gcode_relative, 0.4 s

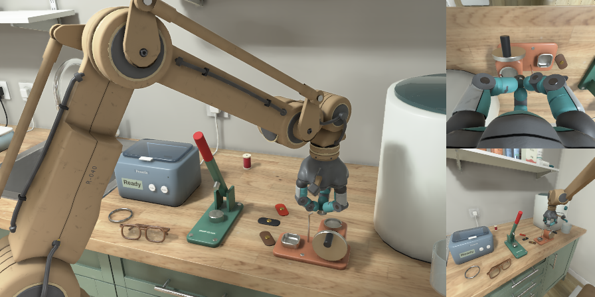R 507 -328 139, 0 1 -100, 50 87 0, 12, tips 0 -16 109, 14 8 112, -14 8 112. Camera -280 -460 630, 83 38 -41, 39 -92 -6

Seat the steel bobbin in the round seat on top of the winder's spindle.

G91 G1 X6.6 Y-17.9 Z-5.1 A0.0 B0.0 C0.0 S0.0
